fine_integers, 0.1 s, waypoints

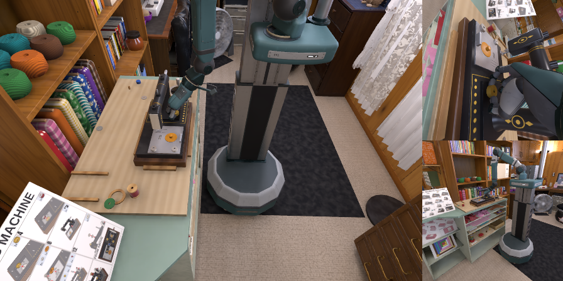R 245 -409 958, -22 -27 -94, 76 -64 1, 7, tips 7 32 108, 27 61 108, 6 45 70. Base. Camera 954 -257 1606, -66 0 -75, -2 100 2
24499,-40894,95793,26713,12390,-4787,654,708,3173,10768,2662,6134,10808,645,4519,6985,0,0,0

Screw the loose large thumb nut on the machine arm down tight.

24550,-40878,95741,26699,12401,-4681,0,1547,3889,10325,2139,5354,10384,647,4520,6996,-44,0,9
